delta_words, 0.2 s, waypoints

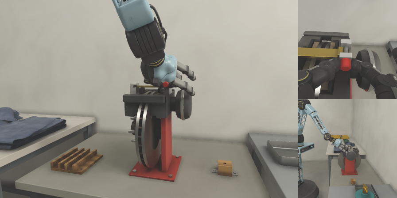R 65 60 752, 26 49 83, 95 0 -30, 14, tips 0 -24 175, 30 94 176, 0 14 177, -30 95 176. Base. Camera 414, 0 15 99, 100 2 0

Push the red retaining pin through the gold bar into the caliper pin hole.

R left 1 up 1 tipaway 1 close 5t500499500m500500500r500501500 B499500500
